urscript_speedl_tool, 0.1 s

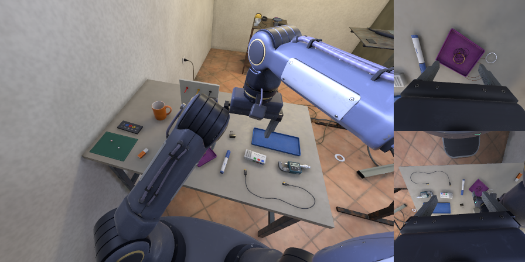R 138 353 302, 0 100 0, -98 0 22, 110. L 30 655 477, -6 99 -10, -86 0 51, 96. Camera 740, 0 77 64, 100 0 0

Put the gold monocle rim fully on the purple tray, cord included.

speedl(in_tool([0.000, 0.000, 0.000, 0.00, 0.00, 0.00]), a=5) # right
rq_move(0) # right
speedl(in_tool([0.005, 0.001, -0.144, 0.00, 0.00, 0.00]), a=5) # left
rq_move(0) # left
